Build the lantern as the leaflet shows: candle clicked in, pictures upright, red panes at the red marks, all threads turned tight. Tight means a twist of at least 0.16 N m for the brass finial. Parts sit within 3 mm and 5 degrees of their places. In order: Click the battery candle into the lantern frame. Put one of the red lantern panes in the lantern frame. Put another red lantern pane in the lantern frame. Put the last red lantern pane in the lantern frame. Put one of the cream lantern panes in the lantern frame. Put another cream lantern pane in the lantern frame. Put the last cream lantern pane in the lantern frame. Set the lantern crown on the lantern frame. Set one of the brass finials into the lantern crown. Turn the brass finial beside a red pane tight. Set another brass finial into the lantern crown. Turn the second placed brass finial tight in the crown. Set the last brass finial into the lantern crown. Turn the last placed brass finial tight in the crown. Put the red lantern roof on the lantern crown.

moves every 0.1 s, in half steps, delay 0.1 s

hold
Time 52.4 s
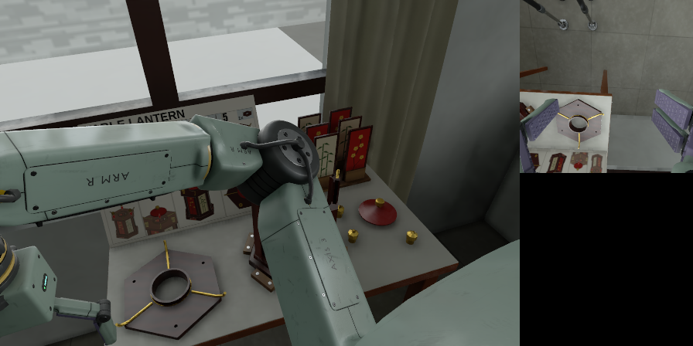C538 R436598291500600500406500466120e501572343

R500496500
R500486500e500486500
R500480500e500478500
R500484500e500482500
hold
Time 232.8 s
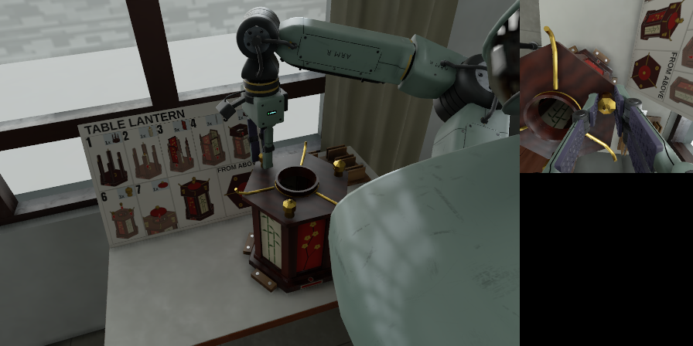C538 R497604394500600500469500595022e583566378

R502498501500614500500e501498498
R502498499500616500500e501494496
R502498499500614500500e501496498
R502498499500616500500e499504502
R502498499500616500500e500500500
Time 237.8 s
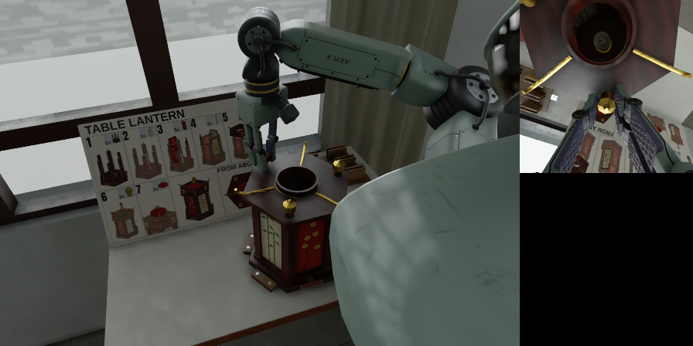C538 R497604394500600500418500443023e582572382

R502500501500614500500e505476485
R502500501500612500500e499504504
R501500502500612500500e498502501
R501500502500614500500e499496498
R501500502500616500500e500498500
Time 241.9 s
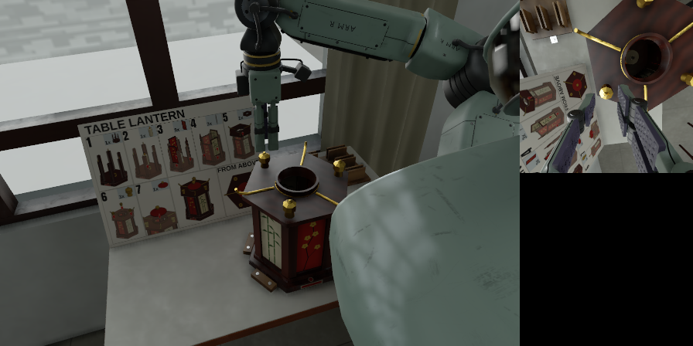C538 R498590394500600501513501401032e582556372

R571450515500500500503
R588486520
R598512521
R601526519e575538480
R601528519
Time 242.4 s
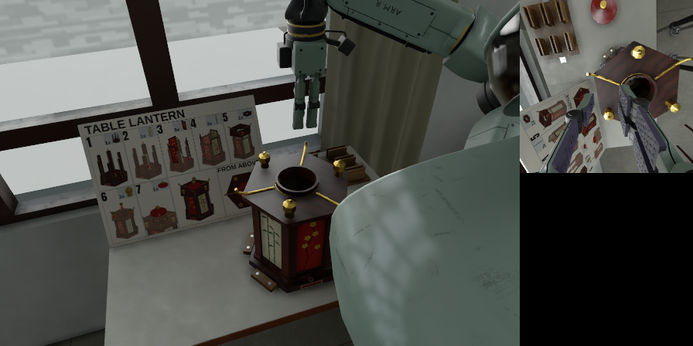C538 R519583398499600501513501401035e593558367

R601530519
R599530519499500498503e563530462
R599532519e559522455
R596534520501500498503e554508443
R592542519e551514446
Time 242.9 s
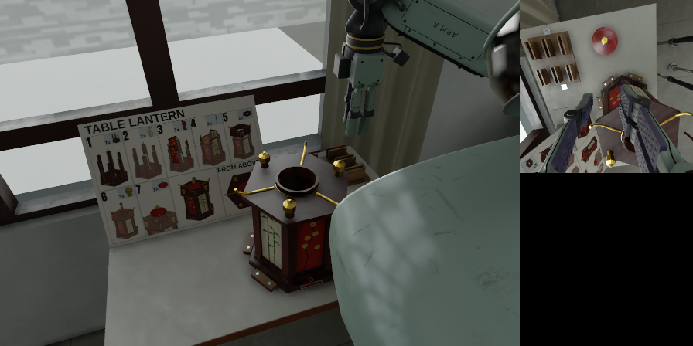C538 R545592403500600500513500401039e612568358

R587552517
R568570516
R553588511498500499503e536526463
R535596508e529520467
R526598505
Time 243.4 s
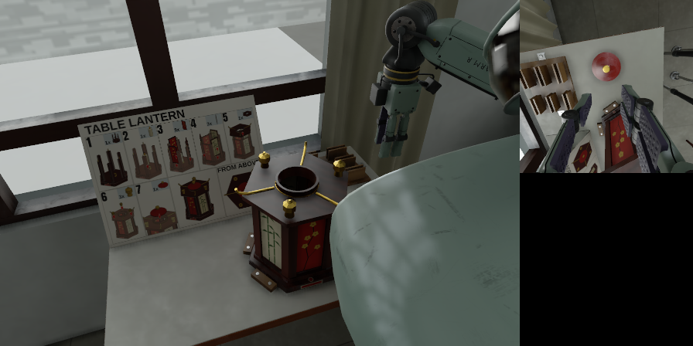C538 R564610407500600500513500401042e624575347

R518602503
R512600503
R506598502
R502588501502500501503
R502554499
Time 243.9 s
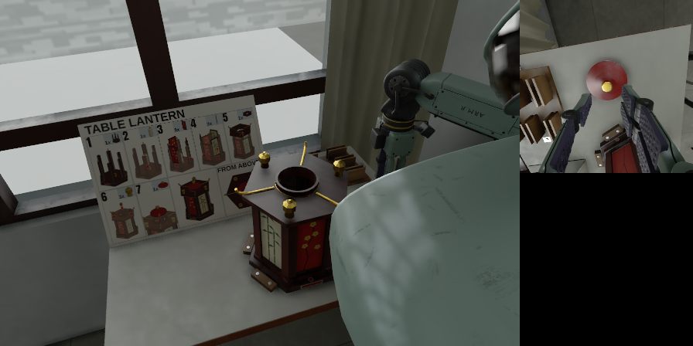C538 R567637408500600500513500401042e629586344

hold
R500498500
hold
hold
hold
R500522500500500500496
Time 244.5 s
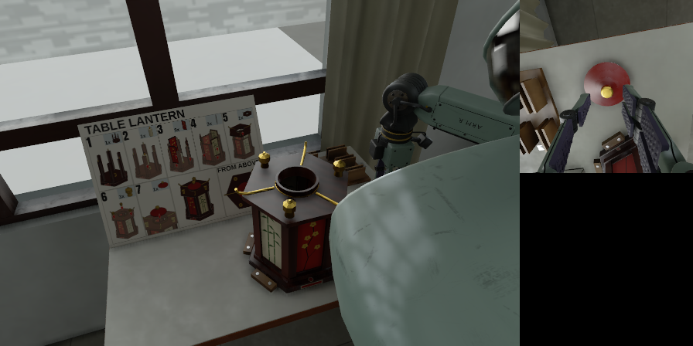C538 R568641408500600500513500401045e631589343

R500544500500500500488e503524503
R501552498e506532502
R501544498
R499526498
R498508499
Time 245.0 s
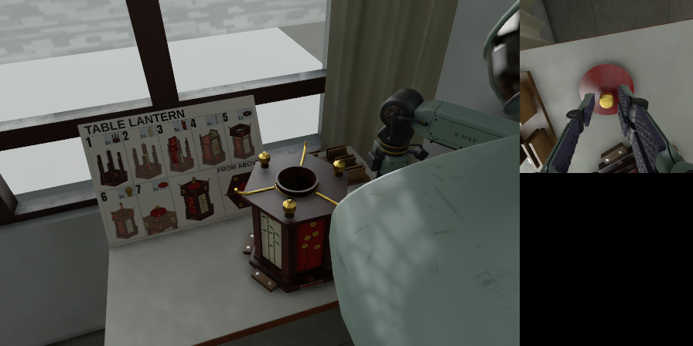C538 R568650408500600500513500401033e632594343

R500500500
R502500501500500500484
hold
R500500500
hold
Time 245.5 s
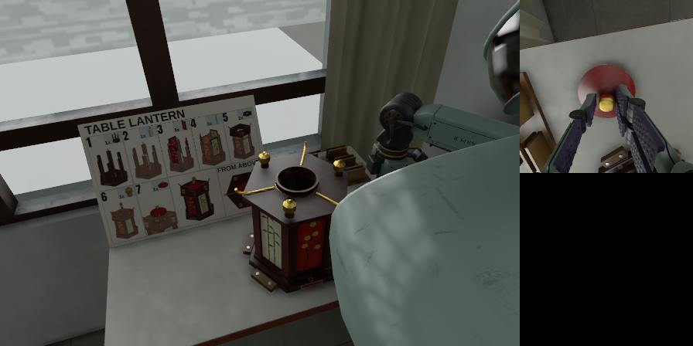C538 R568651408500600500513500401024e632595343

hold
hold
R500500500500500500496
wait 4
R500468500
R498434499
R496408499
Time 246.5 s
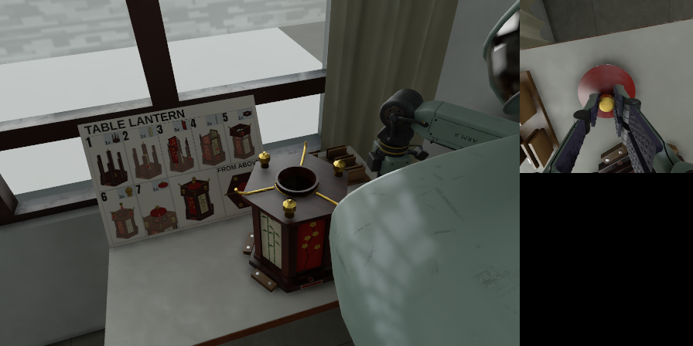C538 R568647408500600500513500401020e631594343

R495400496
R493398496
R490398493e482454505
R484398489e479454506
R479400487e476448505
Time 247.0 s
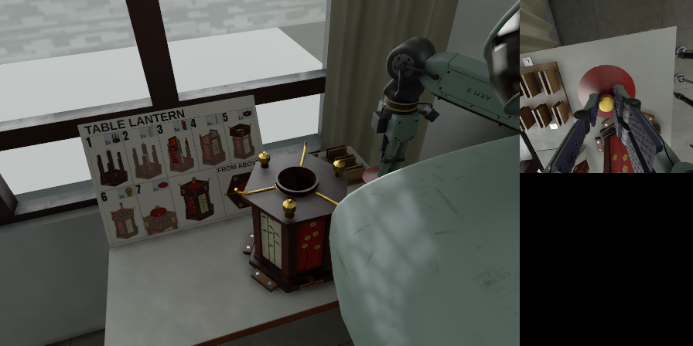C538 R566620406500600501513501401020e628581343

R468404480e473448507
R460410474e471456512
R449418466e470468523
R438426461e468476530
R431436459498500499500e463476535
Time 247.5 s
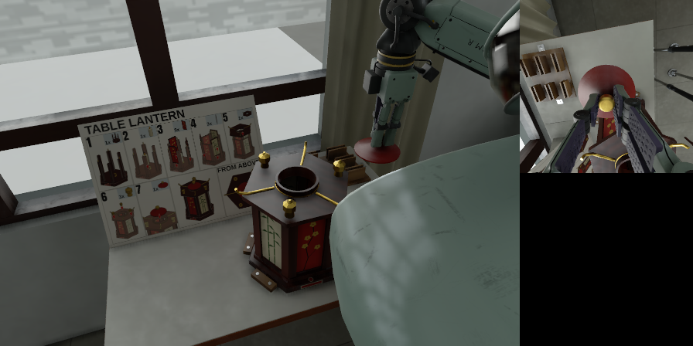C538 R555596399500600501513501401020e621569346

R427444458e461474534
R419458455e456474535
R411474455e454470530
R407490456e451466525
R406500460e450464521
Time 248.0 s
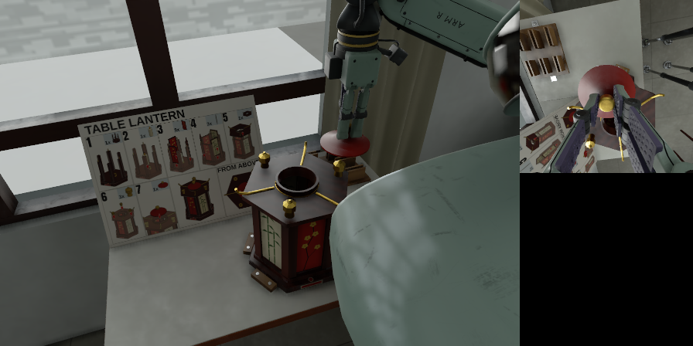C538 R534585388501600500513500401020e610561354

R407512462e448468520
R415524464e453478524
R438538476e470494523
R469544487e490506514
R488532497e502510507
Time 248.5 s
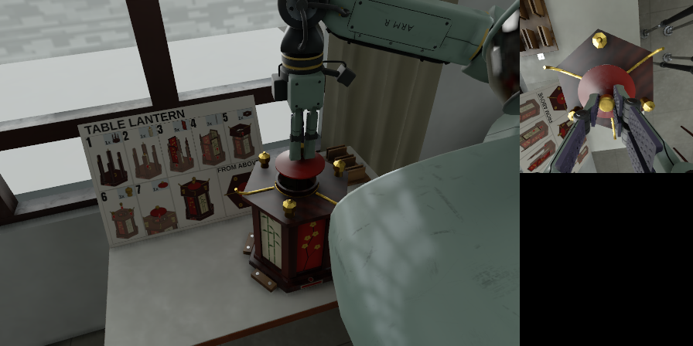C538 R513590379501600500513500401020e598554360

hold
hold
hold
R502510501
R504520499502500501500
R504524499
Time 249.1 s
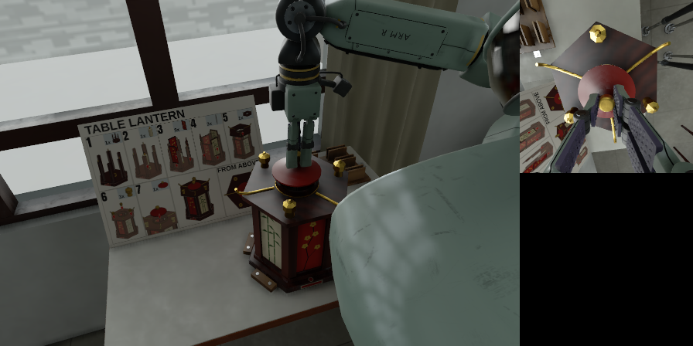C538 R512594379500600500513500401020e598555361

R502520501
R500514500
hold
hold
R500504500500500500524
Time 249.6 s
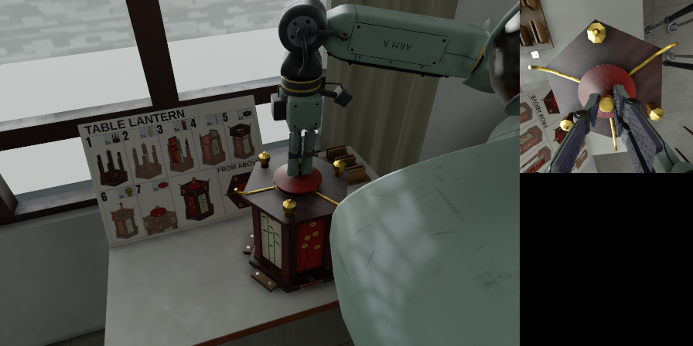C538 R513598379499600501513501401020e599557361

hold
hold
hold
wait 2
R500500500
hold
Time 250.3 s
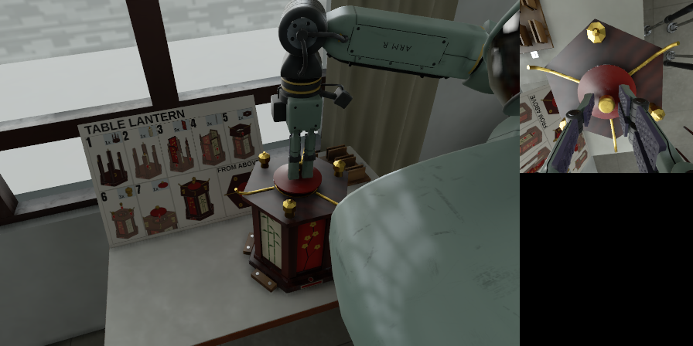C538 R513598379499600501513501401039e600557361

hold
hold
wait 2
R500474500
R504448499500500500506
R525440501
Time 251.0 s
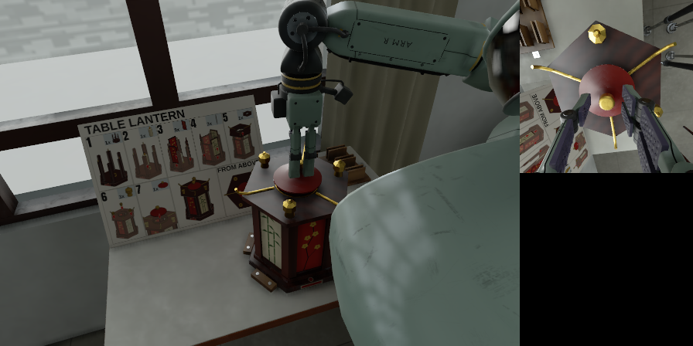C538 R513594379499600501513501401044e599556361

R549448502498500499514e524504482
R568454503e537514480
R577460502498500499512e542520479
R583470501501500498500e544534484
R579486502501500498509e544538486
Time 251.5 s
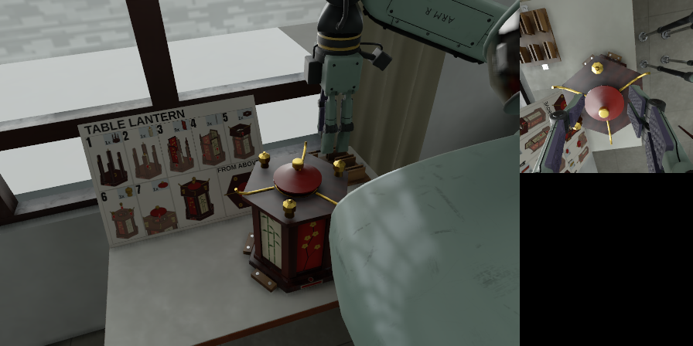C538 R528582379499600500513500401065e606557356

R566502503e539530480
R548512501e531512472
R525510501e517502478
R508504500
R500502500
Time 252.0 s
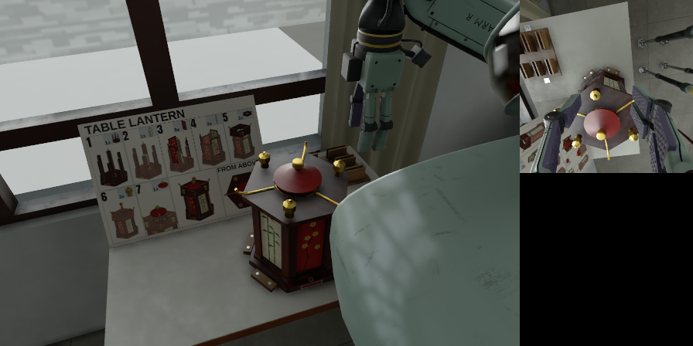C538 R541582379500600500513501401070e615564350

hold
hold
hold
hold
hold
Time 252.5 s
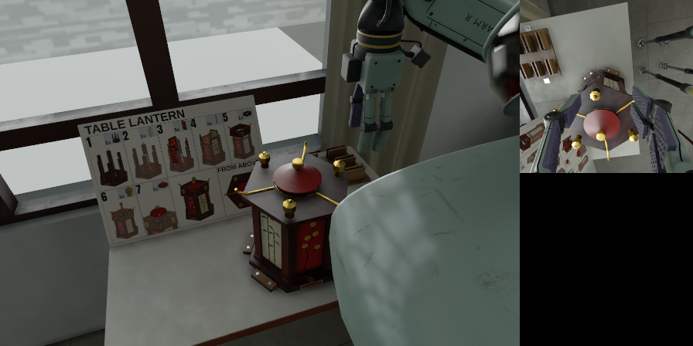C538 R541582380500600500513500401070e615563350

hold
hold
